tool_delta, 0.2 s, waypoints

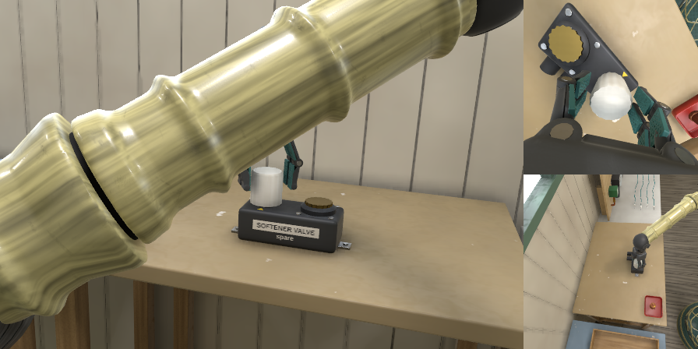R 23 277 983, 0 100 0, -97 0 -25, 73. Base. Camera 386, 1 26 96, 100 -4 0

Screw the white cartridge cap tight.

R500500501500501402500 B500500500
